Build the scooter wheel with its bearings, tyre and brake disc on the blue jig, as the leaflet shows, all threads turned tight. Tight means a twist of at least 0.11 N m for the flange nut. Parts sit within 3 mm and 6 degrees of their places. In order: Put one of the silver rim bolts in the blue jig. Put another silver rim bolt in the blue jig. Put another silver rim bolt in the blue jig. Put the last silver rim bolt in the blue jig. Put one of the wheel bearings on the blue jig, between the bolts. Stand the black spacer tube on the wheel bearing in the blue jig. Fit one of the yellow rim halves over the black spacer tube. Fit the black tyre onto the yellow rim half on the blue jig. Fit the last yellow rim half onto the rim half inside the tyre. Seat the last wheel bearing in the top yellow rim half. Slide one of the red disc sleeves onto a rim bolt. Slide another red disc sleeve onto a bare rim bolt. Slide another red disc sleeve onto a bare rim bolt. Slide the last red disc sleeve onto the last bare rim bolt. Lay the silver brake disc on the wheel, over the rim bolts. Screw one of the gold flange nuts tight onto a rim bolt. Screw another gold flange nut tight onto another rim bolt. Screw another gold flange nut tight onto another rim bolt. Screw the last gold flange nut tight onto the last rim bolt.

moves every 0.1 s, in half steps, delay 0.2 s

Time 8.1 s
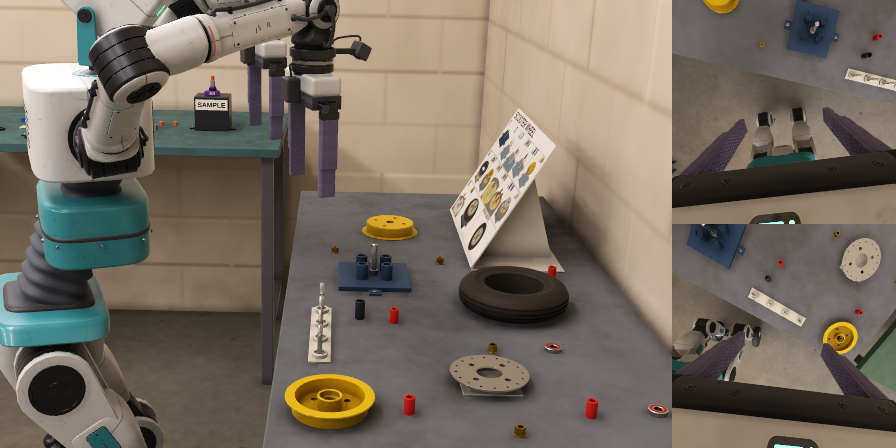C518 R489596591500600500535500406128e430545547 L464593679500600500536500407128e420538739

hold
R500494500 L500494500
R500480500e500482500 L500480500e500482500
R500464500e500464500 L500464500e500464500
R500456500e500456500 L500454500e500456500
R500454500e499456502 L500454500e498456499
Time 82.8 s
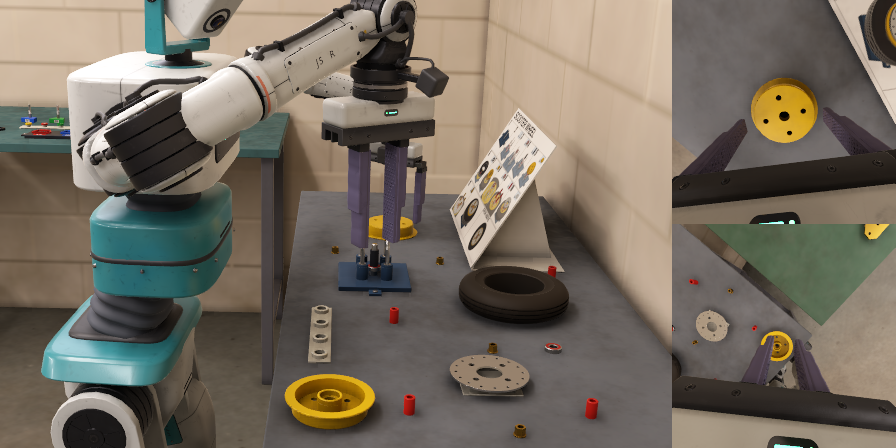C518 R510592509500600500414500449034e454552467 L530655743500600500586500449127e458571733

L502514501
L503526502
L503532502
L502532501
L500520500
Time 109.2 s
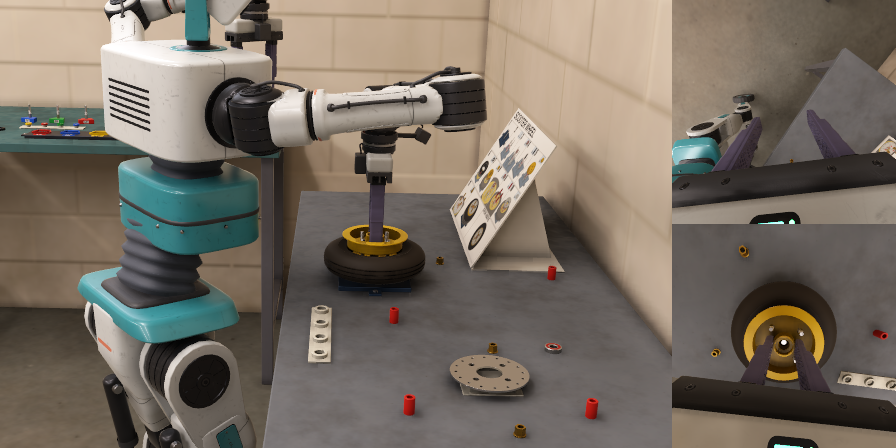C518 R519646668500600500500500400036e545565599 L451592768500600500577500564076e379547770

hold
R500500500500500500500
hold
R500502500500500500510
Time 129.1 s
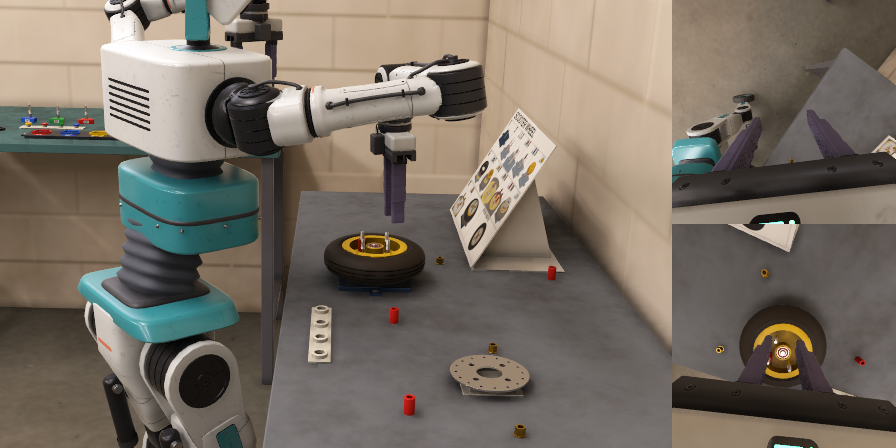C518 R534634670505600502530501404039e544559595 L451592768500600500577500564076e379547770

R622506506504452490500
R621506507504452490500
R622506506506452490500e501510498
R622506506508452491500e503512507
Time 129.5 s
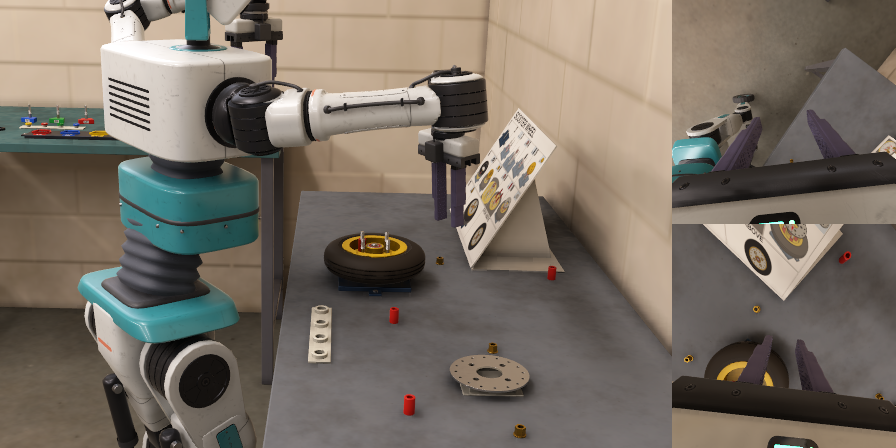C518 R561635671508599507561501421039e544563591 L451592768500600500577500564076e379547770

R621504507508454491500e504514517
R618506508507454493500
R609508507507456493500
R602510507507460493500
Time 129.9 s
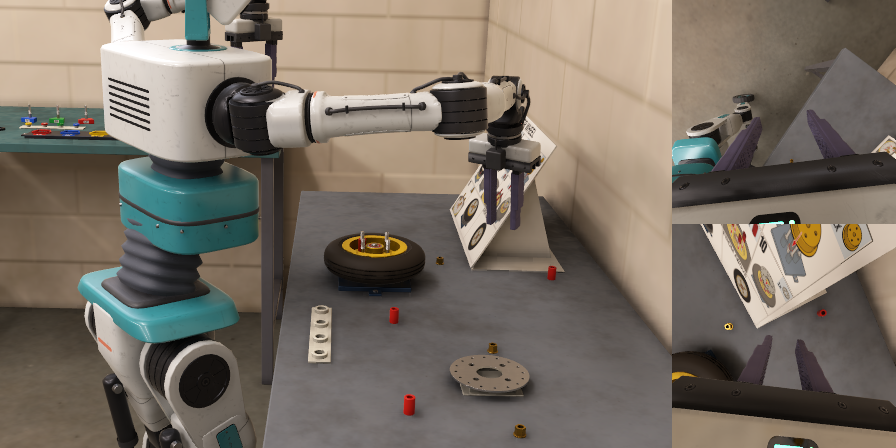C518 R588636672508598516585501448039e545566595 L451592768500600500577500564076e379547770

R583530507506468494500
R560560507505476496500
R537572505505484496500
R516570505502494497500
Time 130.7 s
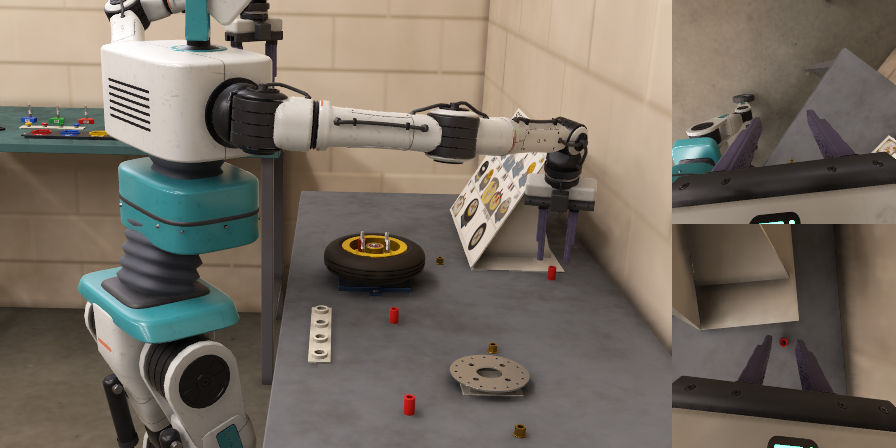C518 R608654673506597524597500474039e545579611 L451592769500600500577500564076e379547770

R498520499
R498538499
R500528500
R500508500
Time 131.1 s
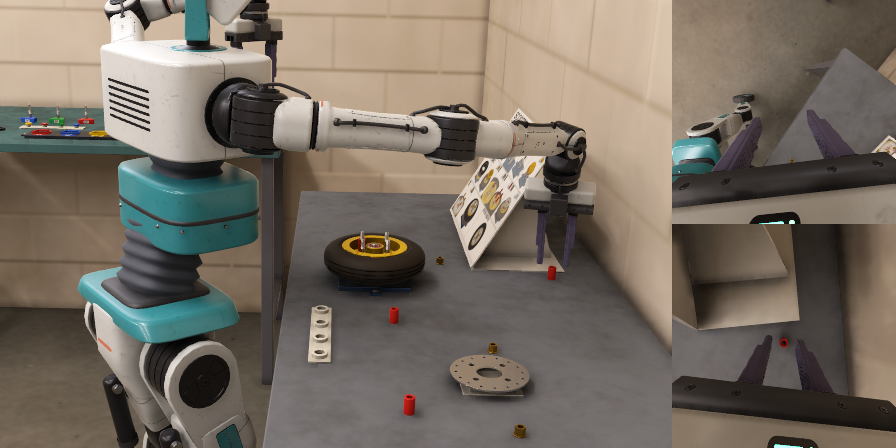C518 R608658672506597523596500474039e545581611 L451592768500600500577500564076e379547770

hold
R500500500500500500460
hold
hold
hold
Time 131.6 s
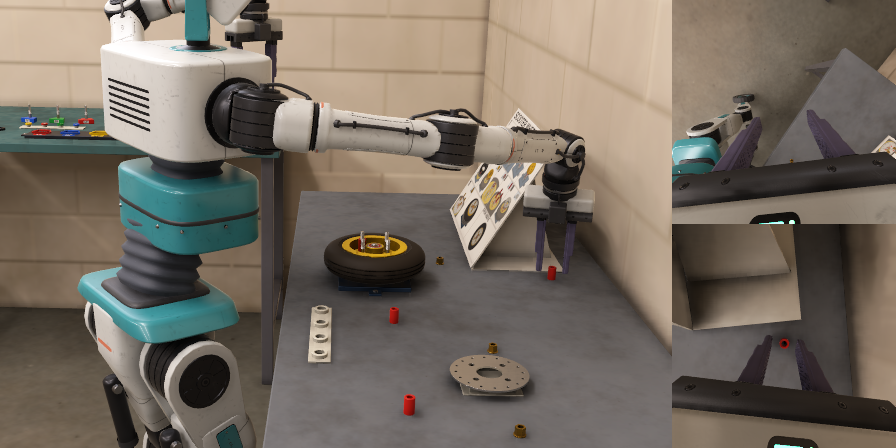C518 R608659672506597524596500474039e545582611 L451592768500600500577500564076e379547770

hold
hold
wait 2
R500462500e505474496
R500424500e506454490
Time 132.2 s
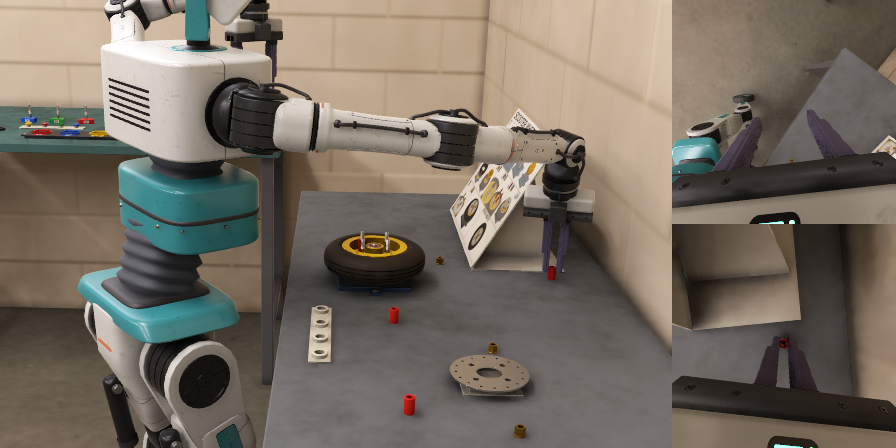C518 R608659673506597524596500474014e545582611 L451592768500600500577500564076e379547770

R497402498
R489398498
R467404496499494502500
R436420493499488502500
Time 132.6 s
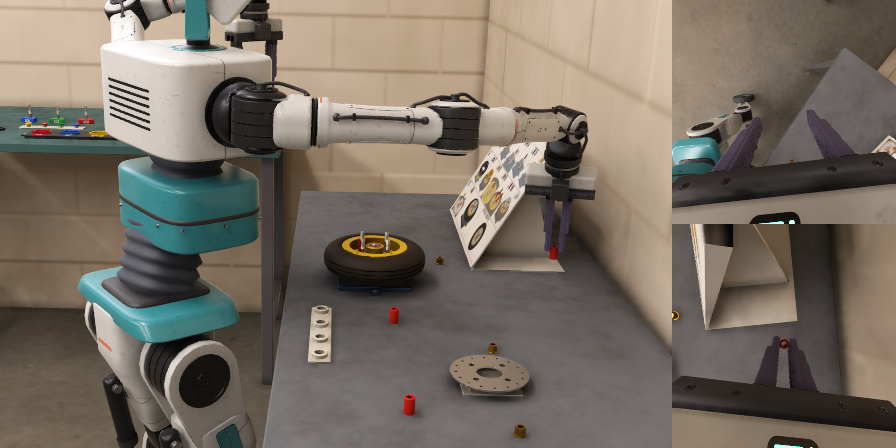C518 R607642673507597524596500474014e546571607 L451592768500600500577500564076e379547770

R409452490500486500500e497472422
R390482487501484503500e492484419
R378498487501480503500e489496424
R374502487501478503500e487498435
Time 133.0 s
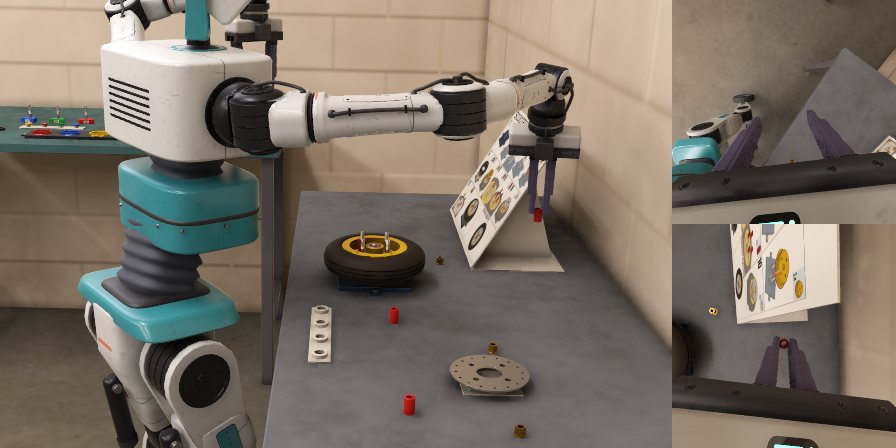C518 R592627671506597524598499482014e545565591 L451592768500600500577500564076e379547770

R369502486500478504500
R369502486500480504500
R369502486498480503500
R369502486499478502500
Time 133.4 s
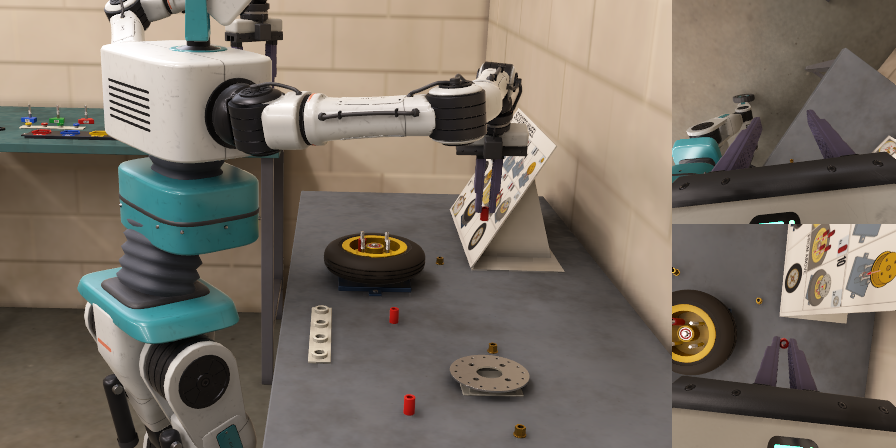C518 R564627668502597525600499497014e541565578 L451592768500600500577500564076e379547770

R371502487501478503500e491492477
R372502486500480504500e494492487
R372504486498480503500e500496500
R378508487499480502500e504498509
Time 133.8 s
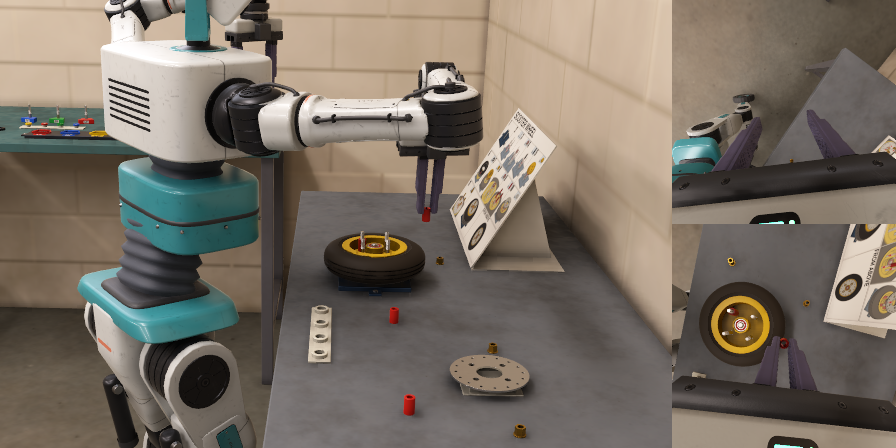C518 R536627664498597525599499513014e539564573 L451591768500600500577500564076e379547770

R411524491501486503500e504506512
R451542495500492504500e505512508
R479536499
hold
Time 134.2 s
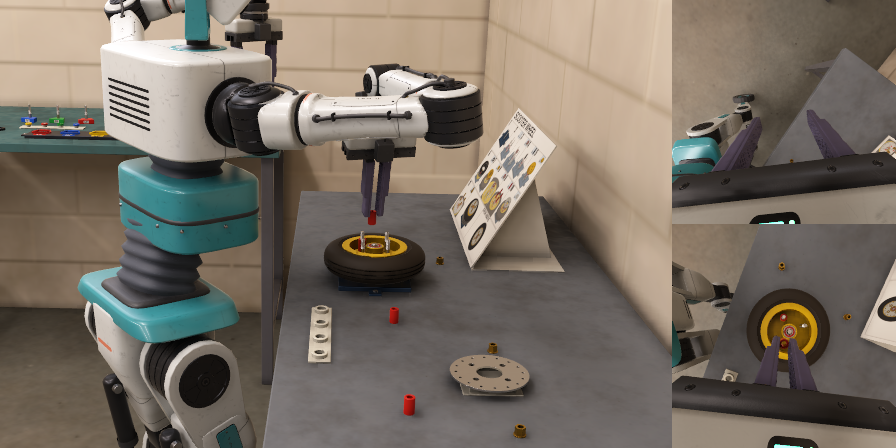C518 R514631662495597524597499524014e540565574 L451592768500600500577500564076e379547770

R497502501
hold
hold
hold
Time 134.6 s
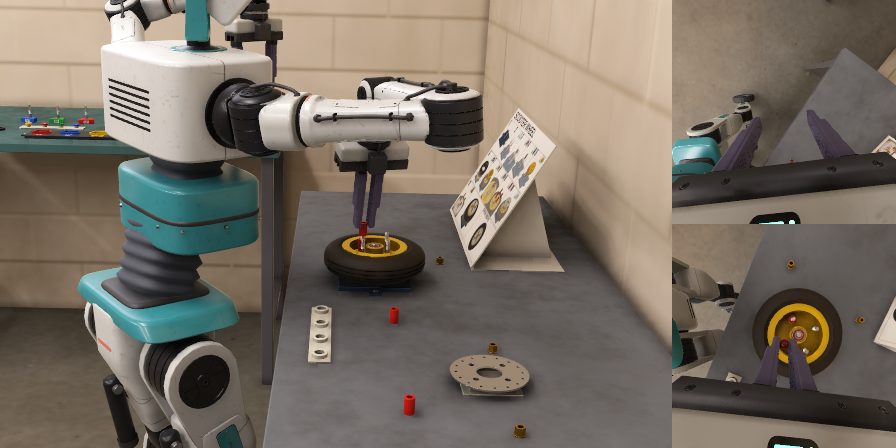C518 R512634662494597523597500525014e540565575 L451592768500600500577500564076e379547770

R501508498
R501514498
R501518498
R500520500
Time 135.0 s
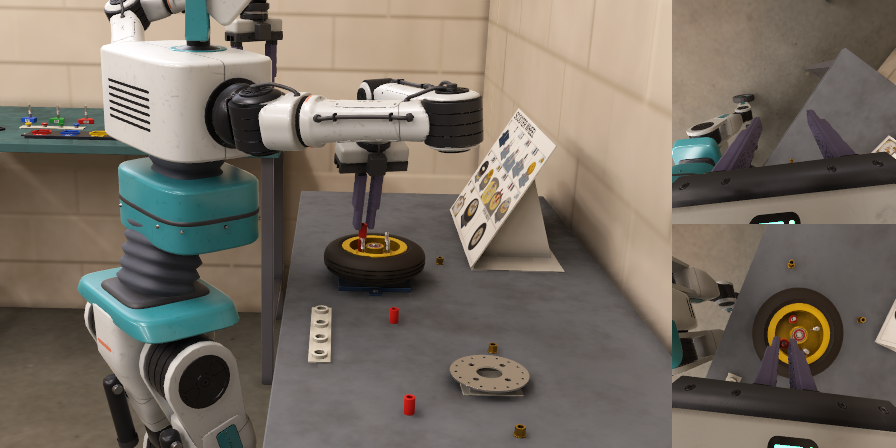C518 R512636661493597523597501525014e540566575 L451592768500600500577500564076e379547770

R500530500
R500538500
R500532500
R500522500
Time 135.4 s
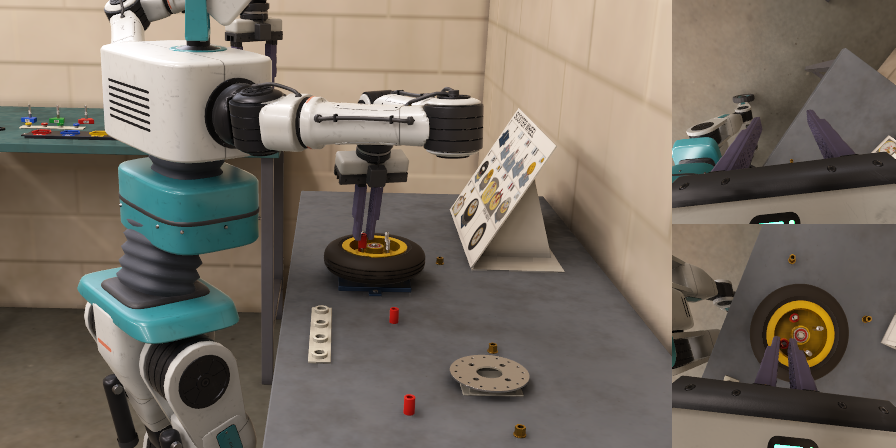C518 R512643661493597523597500525014e541569575 L451592768500600500577500564076e379547770

R500512500
hold
hold
R500500500500500500510
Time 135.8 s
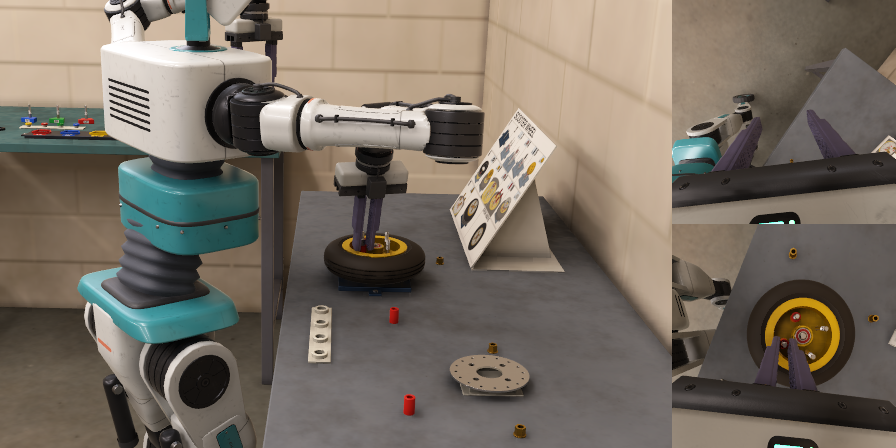C518 R512646661494597523597500525014e541571575 L451592768500600500577500564076e379547770

hold
hold
hold
hold
hold
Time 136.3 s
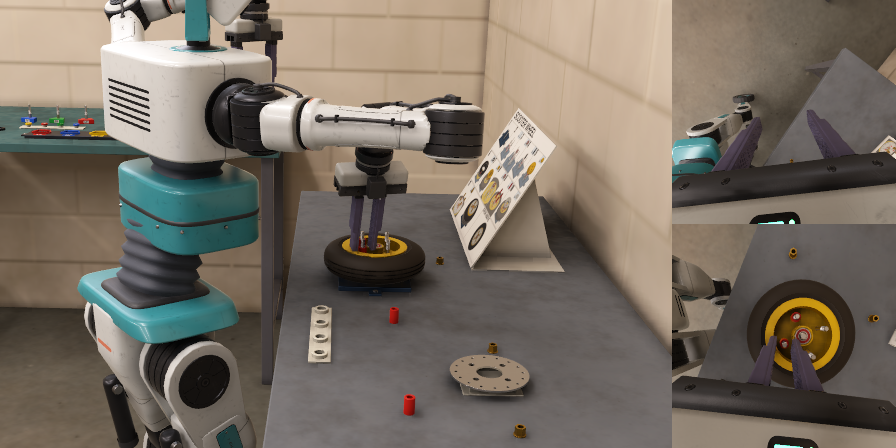C518 R512646661494597523597500525024e541571575 L451592768500600500577500564076e379547770

R500470500
R500442500
R500440500
R498452499
R500472500
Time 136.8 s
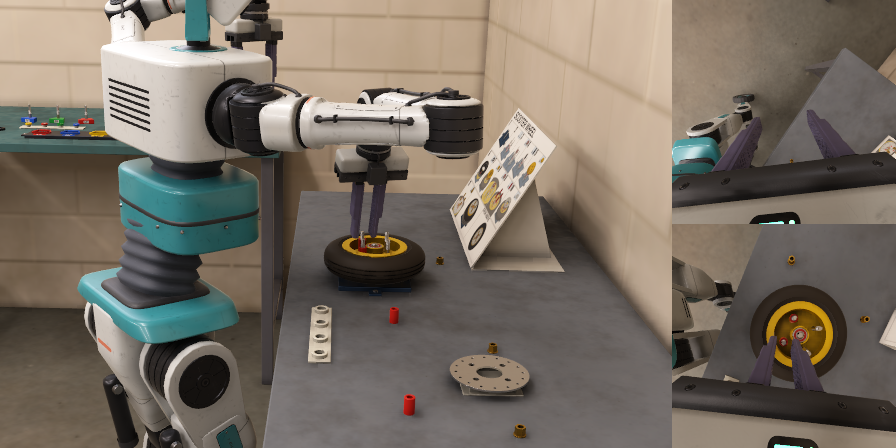C518 R512636661494597524597500525024e540567574 L451592768500600500577500564076e379547770

hold
R500500500
hold
B499500499
B498500492
B496500478
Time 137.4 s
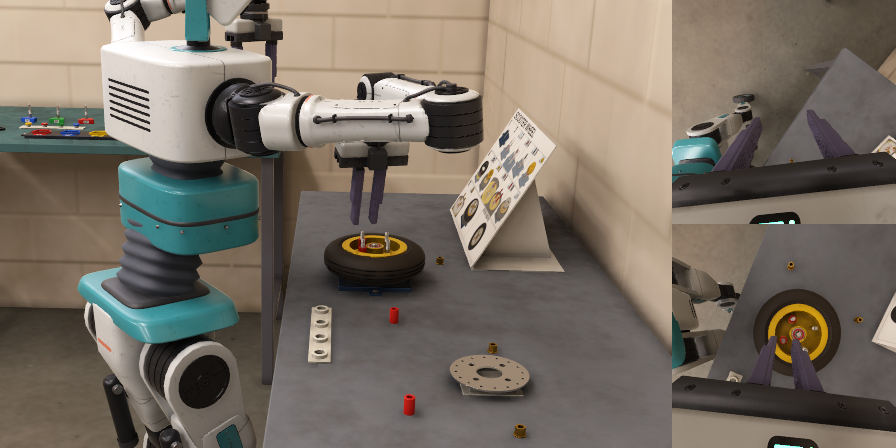C518 R512632661494597523597500525024e540566574 L451592768500600500577500564076e379547770

R501500498 L501500498 B494500462
B492500448
B490501439
R499500497 L503500499 B489501434
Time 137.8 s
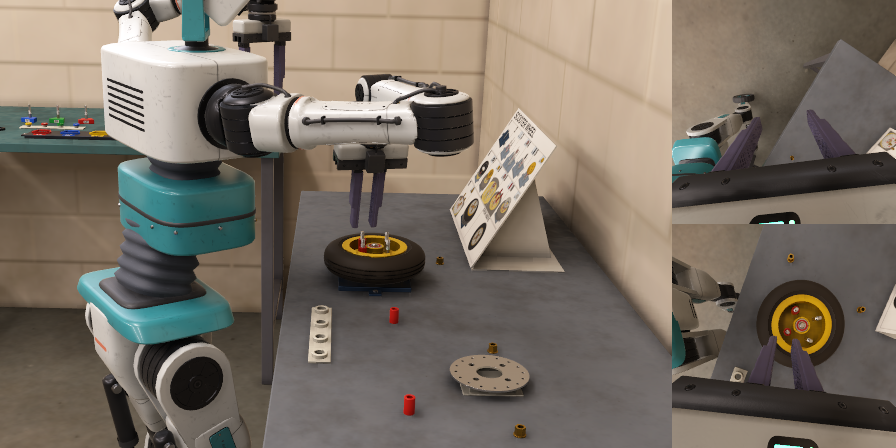C518 R512632652496597524599500517024e530566560 L460592764500600500582500557076e391547772

B489501433
B489500436
B490500443
B493500453
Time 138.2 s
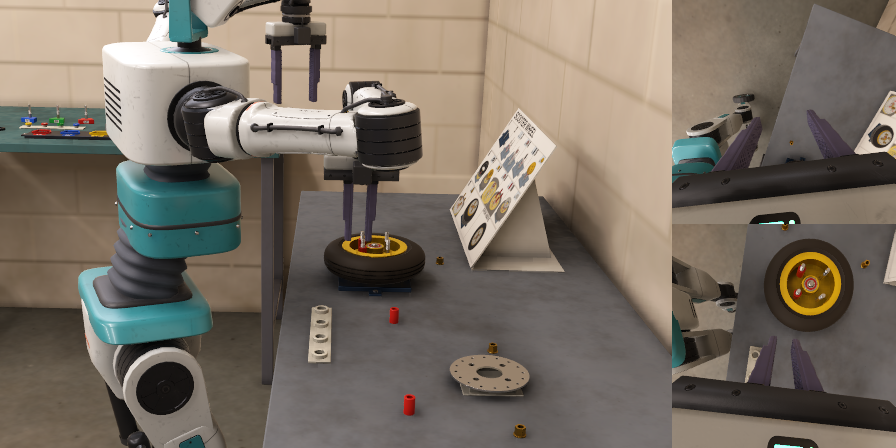C518 R508632631501597524600500496024e506566537 L480592752500600500592500539076e414547773

R501500503 L499500502 B495501467
B497501483
L498500503
R499500502
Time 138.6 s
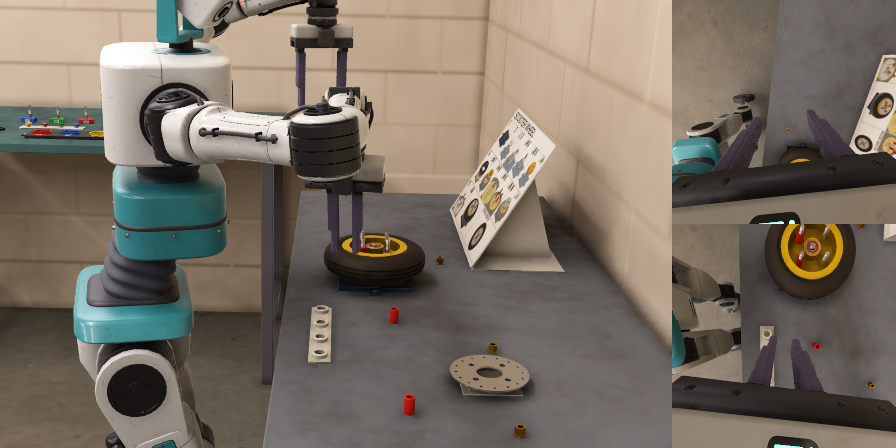C518 R503632619504597524599500484024e492566528 L491592742500600500596500527076e426547772

hold
hold
hold
R530506493490504501515
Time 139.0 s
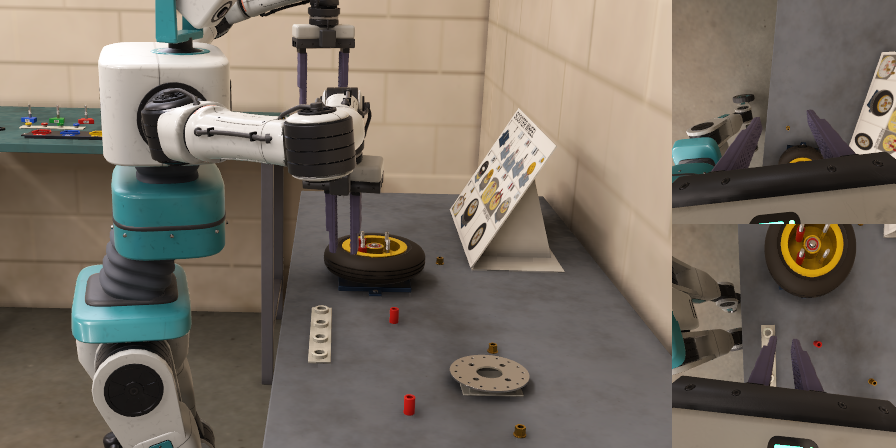C518 R503632619504597524599500484024e493566528 L490592742500600500596500527076e426547772

R565514487481508504500
R585528485475510506500
R589540483472512506500
R566558485479510503500
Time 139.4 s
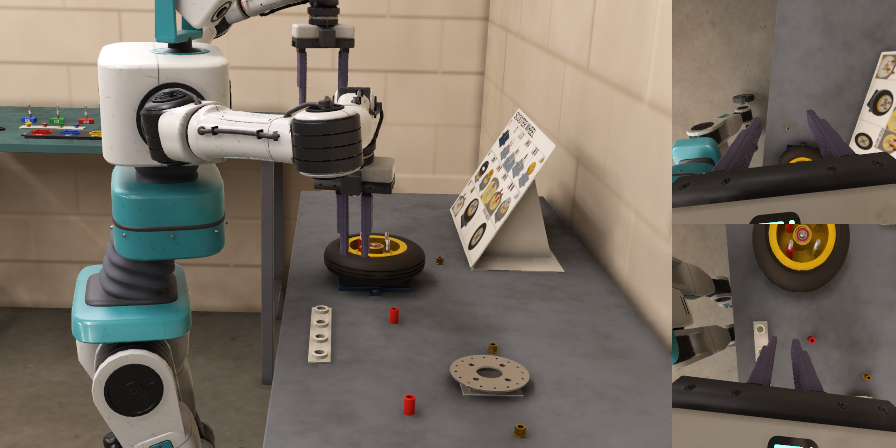C518 R512635617502599514598501480039e499565535 L490592742500600500596500527076e426547772

R540572490487504501500e521518530
R518572495494502498500
R507558500
R500534500
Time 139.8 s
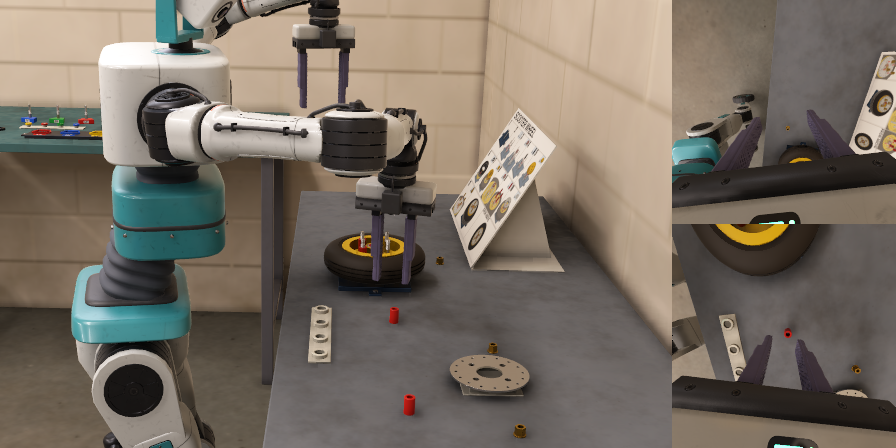C518 R525648614499600500597501474039e505569543 L490592742500600500596500527076e426547772

R500510500
hold
hold
R502516501
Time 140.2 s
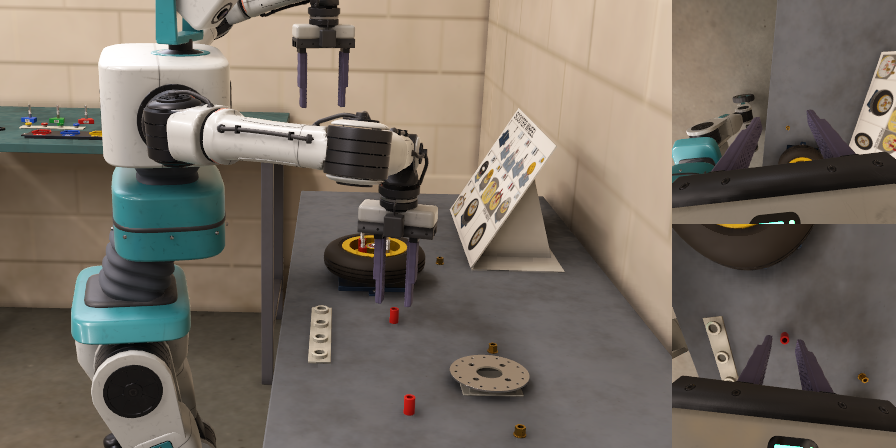C518 R525655614500600500597500474039e505571543 L490592742500600500596500527076e426547772

R503532502500500500460
R502524501
hold
R500500500
